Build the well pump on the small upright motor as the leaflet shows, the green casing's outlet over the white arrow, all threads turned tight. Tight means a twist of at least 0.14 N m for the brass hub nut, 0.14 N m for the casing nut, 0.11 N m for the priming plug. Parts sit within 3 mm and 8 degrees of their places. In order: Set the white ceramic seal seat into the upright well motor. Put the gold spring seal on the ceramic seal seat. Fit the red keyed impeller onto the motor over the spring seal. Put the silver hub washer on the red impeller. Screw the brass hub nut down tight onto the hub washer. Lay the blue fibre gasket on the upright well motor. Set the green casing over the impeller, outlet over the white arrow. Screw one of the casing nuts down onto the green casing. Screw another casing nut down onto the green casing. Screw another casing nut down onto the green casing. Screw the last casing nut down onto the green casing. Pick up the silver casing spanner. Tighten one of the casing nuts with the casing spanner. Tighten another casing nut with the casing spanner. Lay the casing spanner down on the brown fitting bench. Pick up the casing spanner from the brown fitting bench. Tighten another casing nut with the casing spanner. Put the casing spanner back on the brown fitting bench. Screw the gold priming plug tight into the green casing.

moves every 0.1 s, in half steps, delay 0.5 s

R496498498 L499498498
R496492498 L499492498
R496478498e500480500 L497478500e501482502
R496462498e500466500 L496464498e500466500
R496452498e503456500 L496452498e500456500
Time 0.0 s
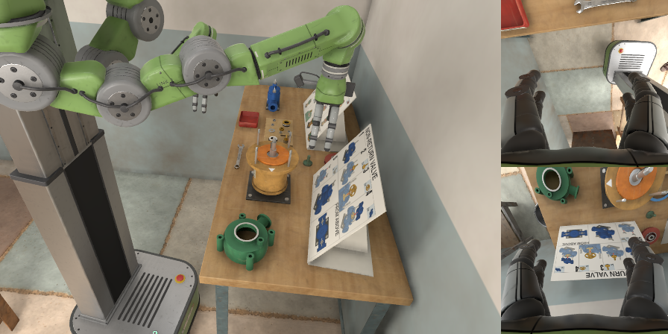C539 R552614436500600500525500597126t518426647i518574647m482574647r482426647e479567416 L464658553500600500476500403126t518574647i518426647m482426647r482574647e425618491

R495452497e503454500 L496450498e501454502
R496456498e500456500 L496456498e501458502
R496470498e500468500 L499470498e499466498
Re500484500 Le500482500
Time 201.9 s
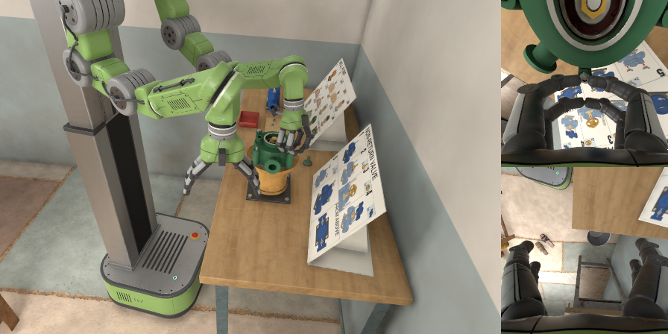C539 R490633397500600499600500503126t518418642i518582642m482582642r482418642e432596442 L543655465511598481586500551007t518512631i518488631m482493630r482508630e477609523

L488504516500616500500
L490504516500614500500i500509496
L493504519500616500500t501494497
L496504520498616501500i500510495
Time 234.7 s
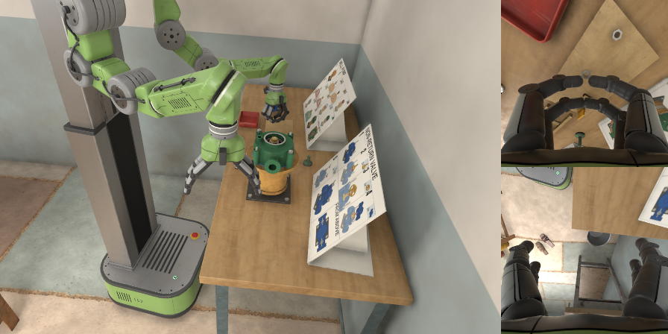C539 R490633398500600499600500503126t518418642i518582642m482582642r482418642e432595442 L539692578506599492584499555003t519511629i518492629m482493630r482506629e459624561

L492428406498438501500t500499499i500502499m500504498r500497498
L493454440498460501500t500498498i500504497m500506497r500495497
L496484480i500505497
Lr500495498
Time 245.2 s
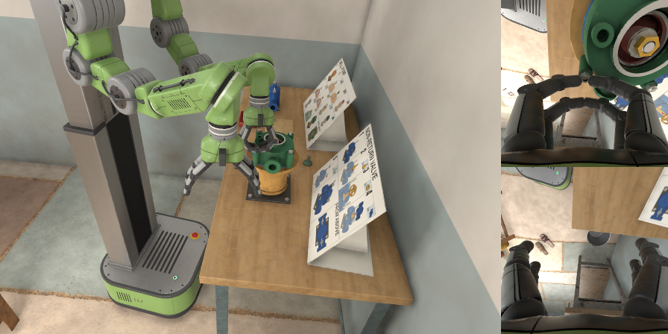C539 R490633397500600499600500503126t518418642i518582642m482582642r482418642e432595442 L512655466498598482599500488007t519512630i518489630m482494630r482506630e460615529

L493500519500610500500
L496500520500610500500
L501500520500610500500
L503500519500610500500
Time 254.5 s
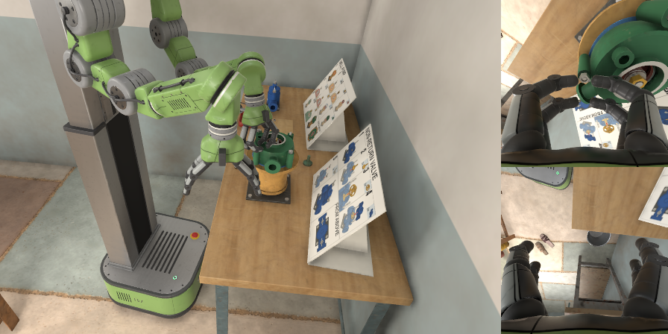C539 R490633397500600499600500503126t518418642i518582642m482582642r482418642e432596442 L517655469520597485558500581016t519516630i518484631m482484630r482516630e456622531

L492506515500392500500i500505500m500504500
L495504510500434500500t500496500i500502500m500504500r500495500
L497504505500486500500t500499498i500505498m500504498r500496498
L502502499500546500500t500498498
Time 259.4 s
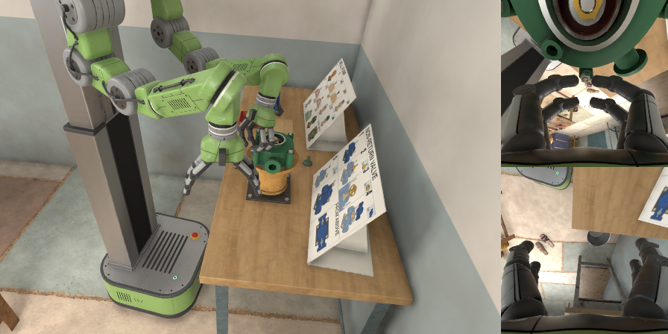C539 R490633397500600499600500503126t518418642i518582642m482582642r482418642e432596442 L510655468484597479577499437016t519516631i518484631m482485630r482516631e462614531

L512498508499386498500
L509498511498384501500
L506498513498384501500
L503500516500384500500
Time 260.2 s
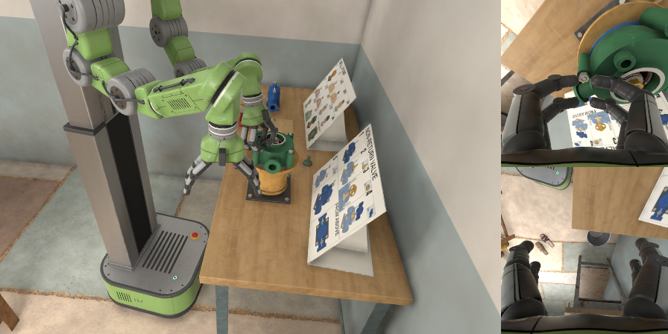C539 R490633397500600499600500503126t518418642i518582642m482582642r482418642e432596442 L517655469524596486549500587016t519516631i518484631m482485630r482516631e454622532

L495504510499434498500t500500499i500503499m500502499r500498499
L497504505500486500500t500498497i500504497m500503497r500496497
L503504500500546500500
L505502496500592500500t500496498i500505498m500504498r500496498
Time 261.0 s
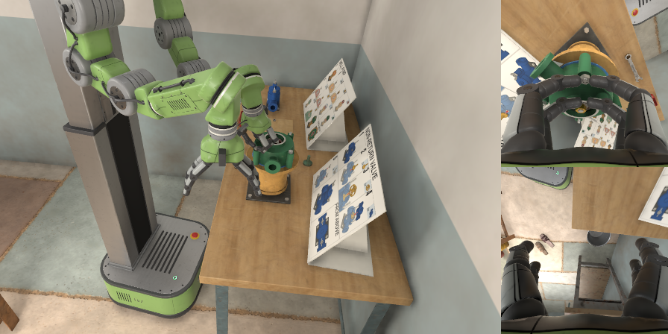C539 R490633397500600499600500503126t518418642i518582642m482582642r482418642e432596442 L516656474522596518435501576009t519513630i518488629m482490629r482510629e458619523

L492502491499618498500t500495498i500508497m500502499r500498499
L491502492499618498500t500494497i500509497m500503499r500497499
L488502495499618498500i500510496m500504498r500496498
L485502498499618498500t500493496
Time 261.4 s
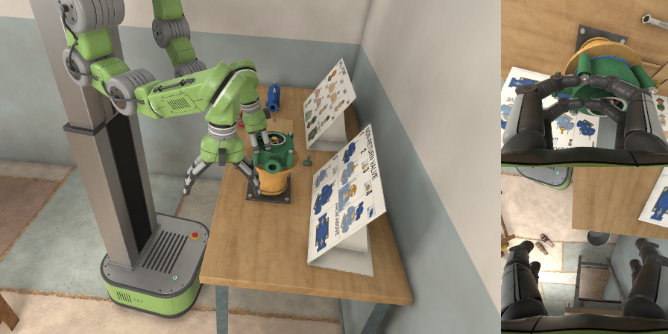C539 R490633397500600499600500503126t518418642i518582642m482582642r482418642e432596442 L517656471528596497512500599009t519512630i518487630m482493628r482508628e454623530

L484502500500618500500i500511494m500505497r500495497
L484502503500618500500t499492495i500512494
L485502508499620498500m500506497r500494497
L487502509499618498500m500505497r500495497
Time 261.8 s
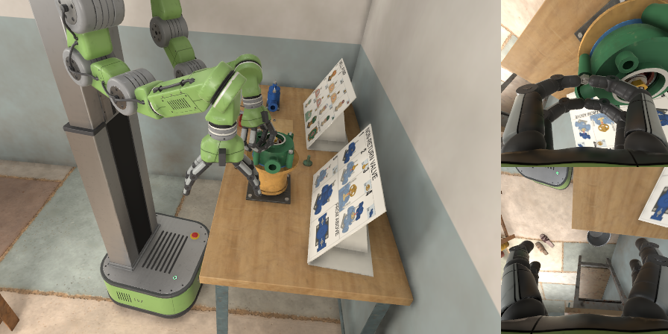C539 R489633397500600499600500503126t518418642i518582642m482582642r482418642e432596442 L515656468516596477583500555008t519512630i518488630m482494628r482507628e455623534

L488502511500618500500i500511495
L489502512498618501500t501493496i500510496
L492502515498616501500m500504498r500496498
L493502517500618500500
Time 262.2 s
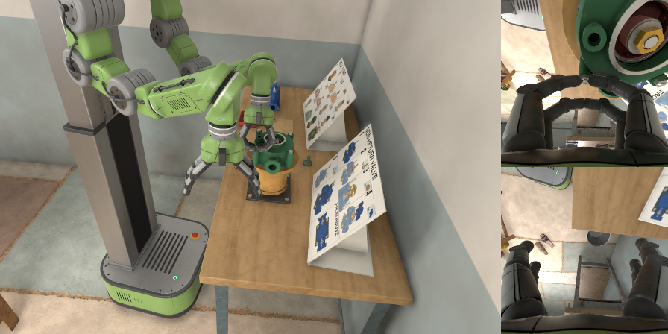C539 R490633397500600499600500503126t518418642i518582642m482582642r482418642e432596442 L512656467492596474596500471008t518512630i518488630m482494628r482506627e461617532

L499502517500618500500
L502502517500616500500
L503502516500618500500
L506502516500618500500
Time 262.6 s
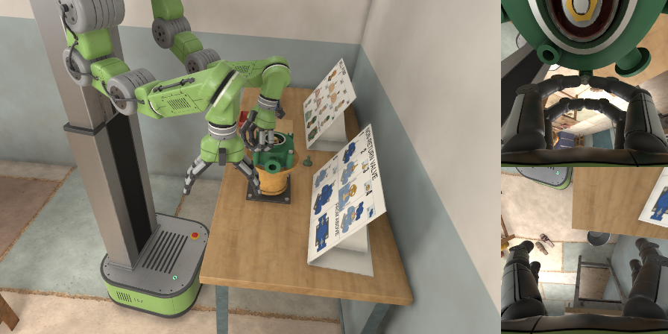C539 R490633397500600499600500503126t518418642i518582642m482582642r482418642e432596442 L509656470475596489540500408008t518512630i518488630m482494628r482506627e468607526

L509502513500618500500
L509502511501610502500i500508496m500503498r500497498
L504502507501568502500t499494496i500508497
L500502506500526500500
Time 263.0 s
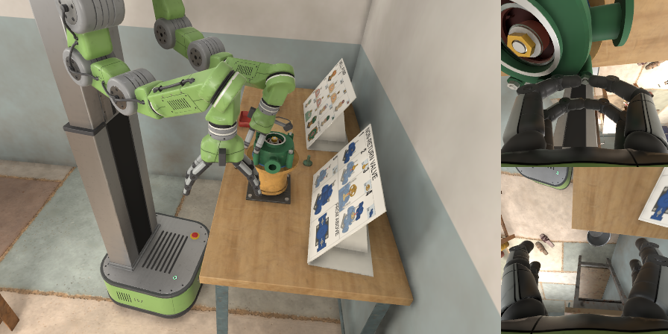C539 R490633397500600499600500503126t518418642i518582642m482582642r482418642e432596442 L509656473476596513455501411008t519512630i518488630m482494628r482506628e469596519

Lt500494496
hold
Lt500495497i500506498m500502499r500498499
L498502504t500498499i500502499m500501499r500499499
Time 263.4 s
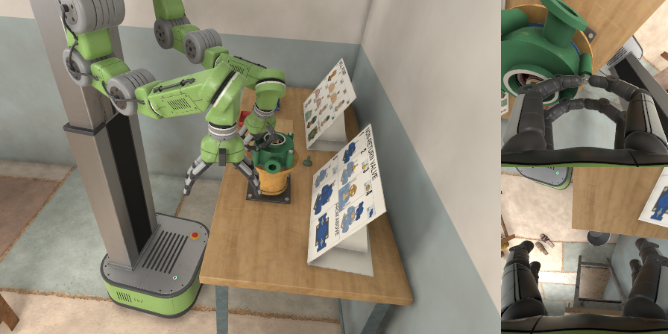C539 R490633397500600499600500503126t518418642i518582642m482582642r482418642e432596442 L512656476492596527404501471008t519512631i518488630m482494628r482506628e466591518

L497500503500492503500t500501500i500499500m500499500r500501500
L491496502498452501500t500502500m500499500r500501500
L487492498500408500500t500503500i500498500m500498500r500502500
L489492494500388500500t500503500i500497500m500497500r500503500
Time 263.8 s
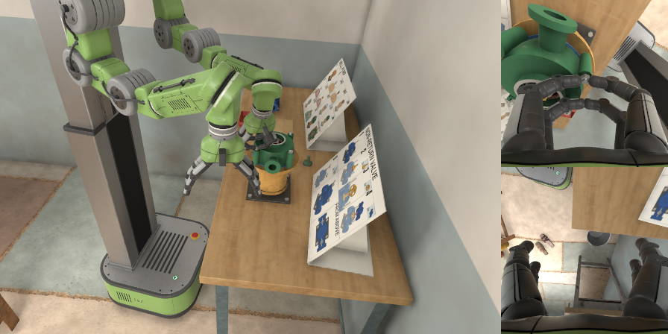C539 R490633397500600499600500503126t518418642i518582642m482582642r482418642e432596442 L512656476494596527403501476008t519512630i518488630m482494628r482506627e466591518

L489496491498386501500t500503500i500497500m500494501r500505501
L492500491498386501500t500501500m500494502r500506502
L494500490498386501500i500499501m500495502r500505502
L498498489498386501500m500497502
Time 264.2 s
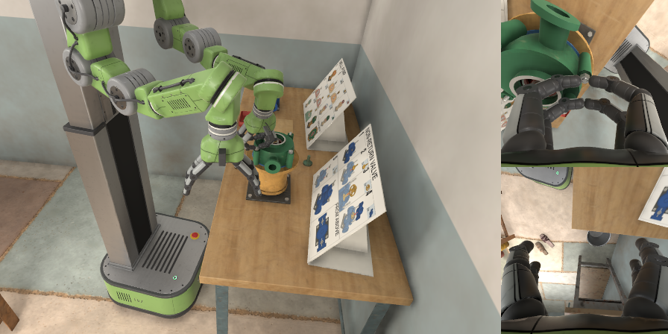C539 R490633397500600499600500503126t518418642i518582642m482582642r482418642e432596442 L511656476487596525412501452010t518514631i518487630m482493628r482508628e468592518

L501498489498384501500m500498501r500502501
L504498489498386501500
L506500492498386501500
L509498492498384501500
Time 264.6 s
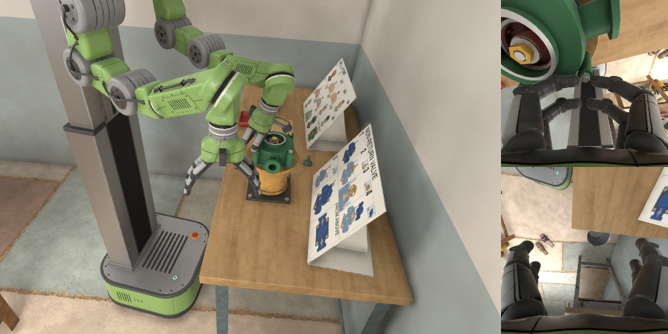C539 R490633397500600499600500503126t518418642i518582642m482582642r482418642e432596442 L509655472472596506480500402016t518516631i518484630m482487629r482513629e469601523

L510498494498384501500
L511498498498384501500
L511498501498386501500
L513498502499386498500
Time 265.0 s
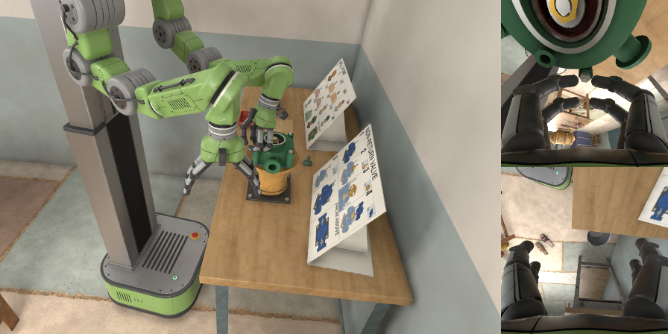C539 R490633397500600499600500503126t518418642i518582642m482582642r482418642e432596442 L510655469478596482562499421016t518516631i518484631m482485630r482515630e465614529

L512500505499384498500
L511500509498384501500
L509498513498384501500
L506498513499384498500
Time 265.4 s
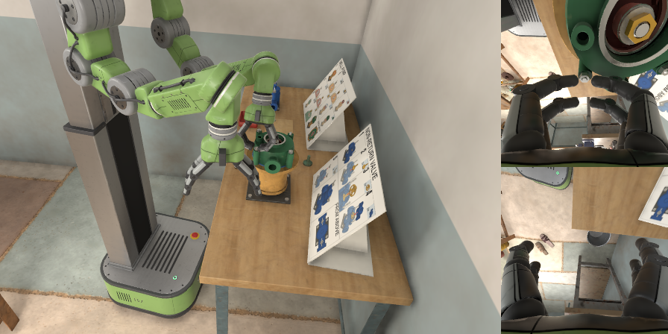C539 R490633397500600499600500503126t518418642i518582642m482582642r482418642e432596442 L513655467499595470600500497016t518516631i518484631m482485630r482516630e458622534

L503498513499384498500
L500500516500386500500
L496502517500386500500t500497500i500503500m500503500r500498500
L495504515500384500500t500494500i500505500m500505500r500496500
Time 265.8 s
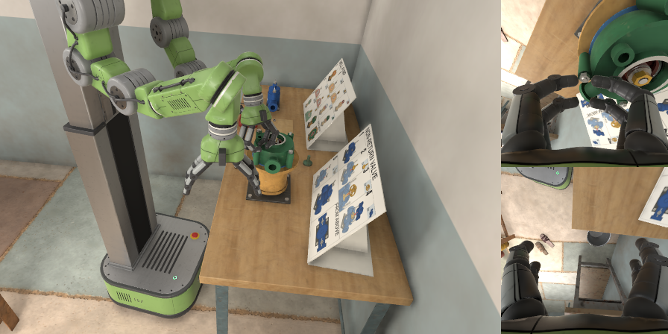C539 R490633397500600499600500503126t518418642i518582642m482582642r482418642e432596442 L516655469522595480567500575016t518516631i518484631m482485630r482516630e454624533

L493506514500392500500i500505500r500496500
L495504510500434500500t500496500i500501500m500504500r500496500
L497504505500486500500t500498498i500505497m500504497r500496498
L502502499500546500500
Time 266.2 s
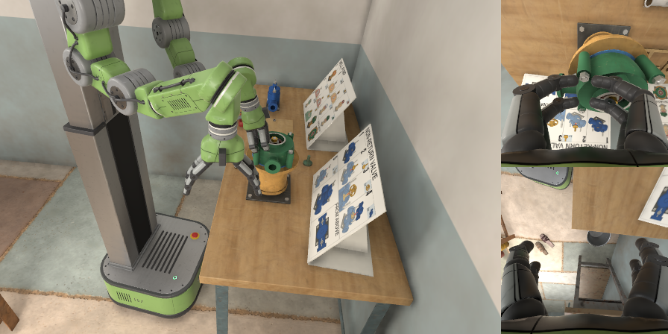C539 R490633397500600499600500503126t518418642i518582642m482582642r482418642e432596442 L517655472531595504486500599015t518516631i518484631m482485630r482516630e455622526

L505502493500594500500m500502498
L502502490500614500500
L499502490502618499500t500497498i500505498m500502500r500498499
L496502490502620499500i500506497m500502499
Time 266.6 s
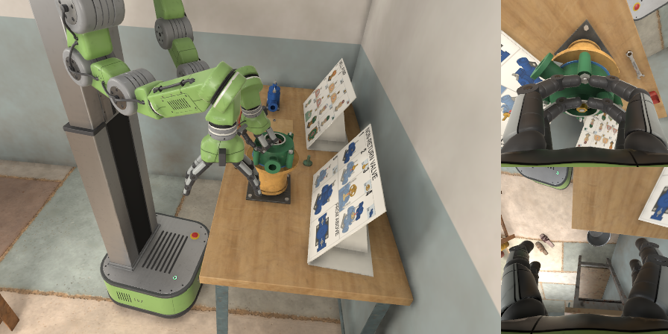C539 R490633397500600499600500503126t518418642i518582642m482582642r482418642e432596442 L516656474523595521431501572008t518512631i518488631m482490630r482511630e459619521

L494502490500620500500t500497498
L492502491499618498500i500507497
L489502494499618498500
L486500496499618498500t500496498m500502499r500498499
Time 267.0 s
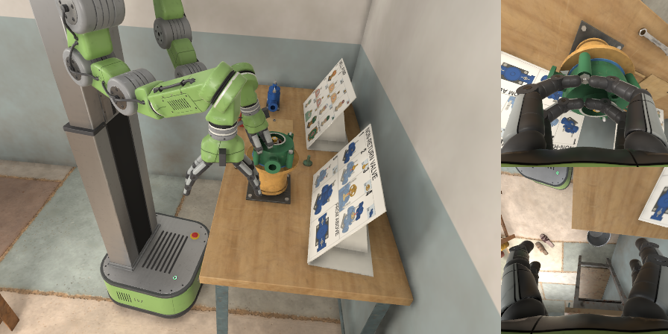C539 R490633397500600499600500503126t518418642i518582642m482582642r482418642e432596442 L518656472531595503489500599008t518512630i518488630m482492628r482509628e454624529

L485502498499620498500
L484502500499620498500
L486502505499618498500
L485502508500618500500
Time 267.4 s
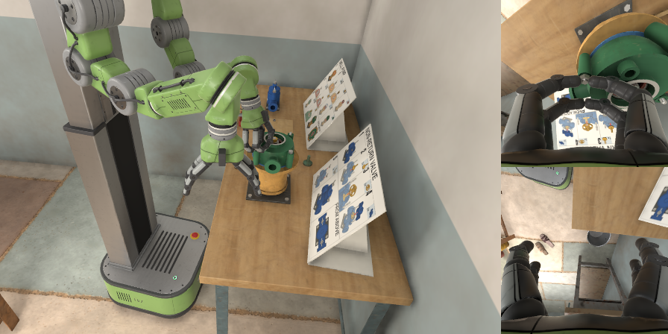C539 R490633397500600499600500503126t518418642i518582642m482582642r482418642e432596442 L516656468522595479569500572008t518512629i518488630m482493627r482508628e454625534

L487502509500620500500
L489502512498618501500
L491502514497616500500
L493502517497618500500
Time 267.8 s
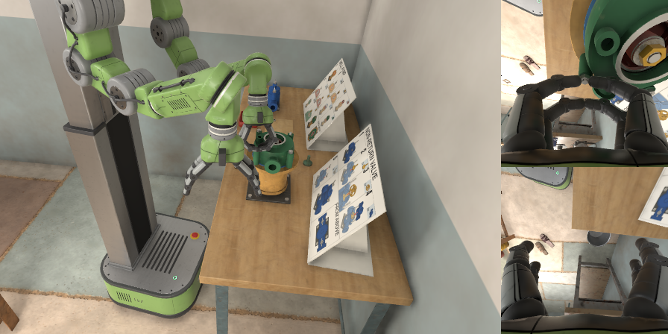C539 R490633397500600499600500503126t518418642i518582642m482582642r482418642e432596442 L513656467498595470600500493008t518512629i518488630m482494627r482507628e460621533

L496502517500620500500t500497499m500501500r500499500
L499502517500618500500i500506498m500500501
L502502517498618501500
L503502516500618500500i500505499r500501500
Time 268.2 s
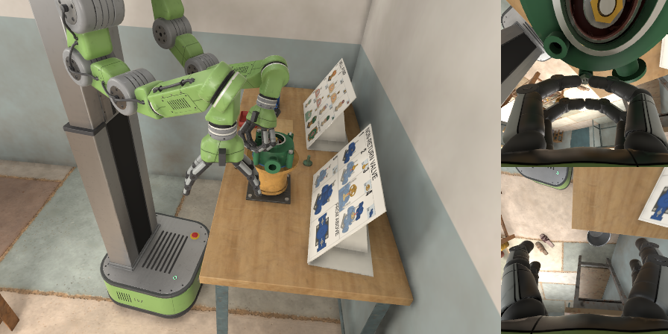C539 R490633397500600499600500503126t518418642i518582642m482582642r482418642e432596442 L509656469475595482559500419008t518512629i518488630m482494627r482507628e467612527

L505502514500618500500t500496498i500505498m500501499r500500499
L506502513500618500500i500506497r500499499
L509504511500612503500t500495497i500508495m500502498r500497498
L507504508501570502500t500493498i500511495m500505498r500495498
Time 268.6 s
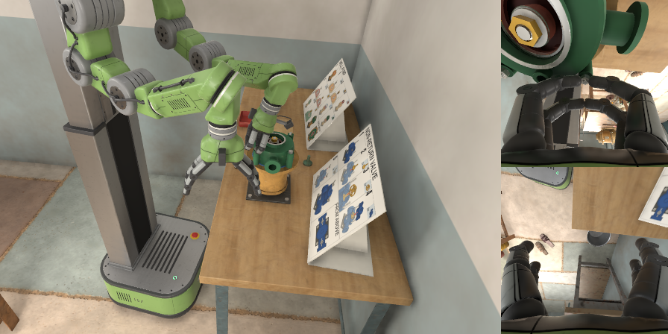C539 R490633397500600499600500503126t518418642i518582642m482582642r482418642e432596442 L509656472471595508476500403008t518513630i518488630m482493628r482507628e471598520

L502502506500526500500
Lt500493498i500512495m500505498r500495498
Lt500493497i500513493m500505497r500494497
Lt500494498i500510495m500504498r500495498
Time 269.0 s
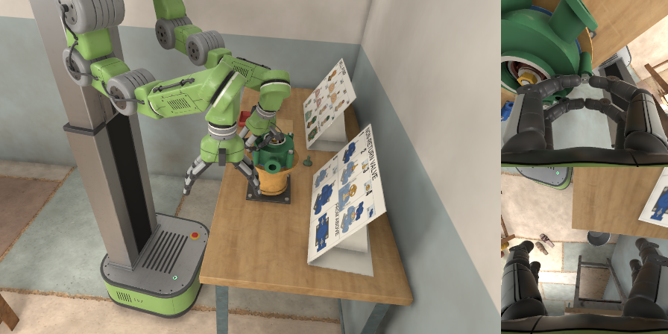C539 R489633397500600499600500503126t518418642i518582642m482582642r482418642e432596442 L511656475488595528410501456008t518512629i518488631m482494628r482508628e468591516

Lt500498499i500503498m500502499r500498499
Lt500501500i500499500m500499500r500501500
Lt500502500r500502500
L498504504t500502500i500498500m500498500r500502500
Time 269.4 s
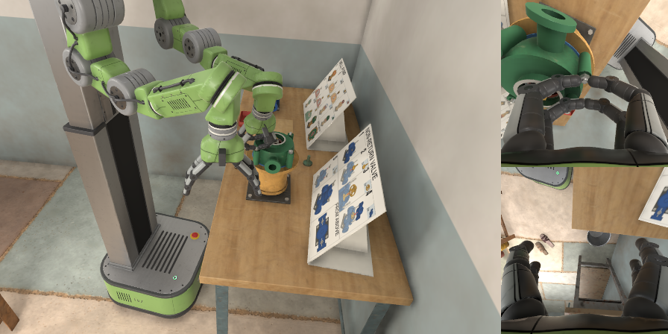C539 R490633397500600499600500503126t518418642i518582642m482582642r482418642e432596442 L512656476493595530403501476007t519512630i518488631m482494628r482507628e467591516

Lt500503500i500497500m500497500r500503500
Lt500505500i500494500m500493500r500506500
Lt500505501i500494501m500492502r500507502
Lt500502501i500494501m500493502r500506502
Li500498501
Lm500497501r500502501
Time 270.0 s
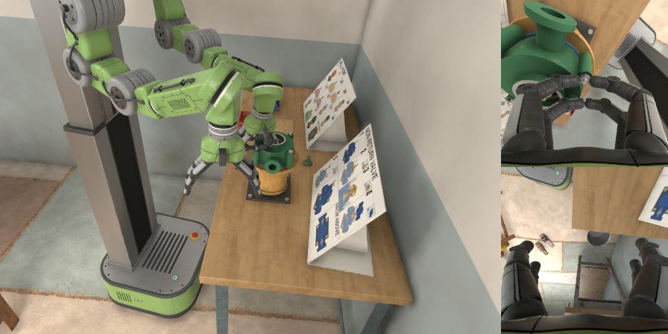C539 R490633397500600499600500503126t518418642i518582642m482582642r482418642e432596442 L512656476493595530403501476011t519514630i518487630m482492628r482509628e467591516

hold
hold
hold
hold
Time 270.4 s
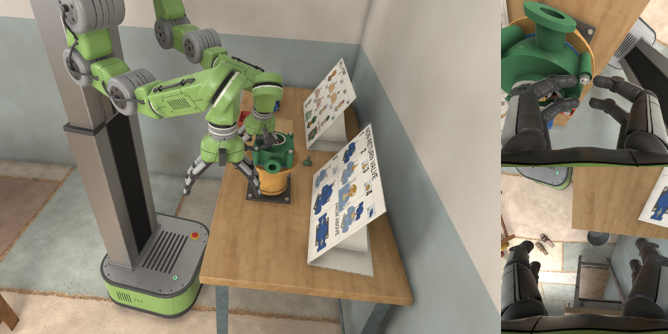C539 R490633397500600499600500503126t518418642i518582642m482582642r482418642e432596442 L512656476493595530403501476020t519518631i518481631m482484630r482516630e467591516

hold
L498500504i500500501
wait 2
L501480513500496500500t500501500i500499500m500499500r500502500
L504458526500486500500
L514448549497458500500
L523450572497430500500
L537458582497412500500
L548466580499402498500
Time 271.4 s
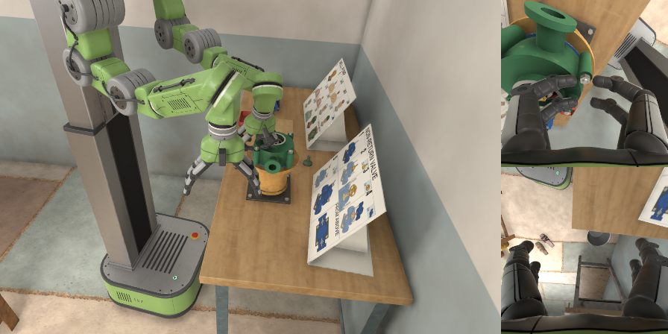C539 R490633397500600499600500503126t518418642i518582642m482582642r482418642e432596442 L512656476493595530403501476019t519518631i518482631m482483630r482517630e466590517

L550476578499398498500
L546484577499398498500e524508548
L540492576499398498500e515512551
L536496578500400497500e507516550
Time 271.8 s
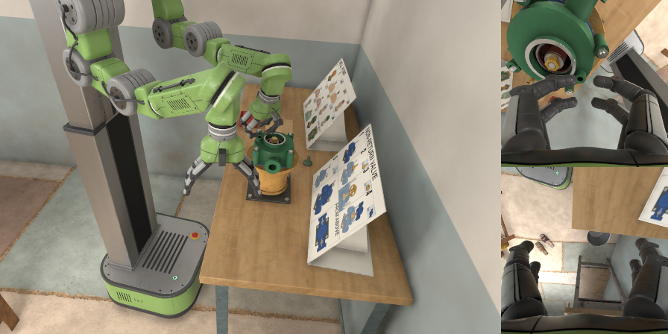C539 R490633397500600499600500503126t518418642i518582642m482582642r482418642e432596442 L516646487484596523419500441021t519519631i518481631m482482630r482519630e469587526

Re502500499 L532502579502400499500e497524548
L529506578503398497500
L523512575503398497500
L519518574503400497500e475534538
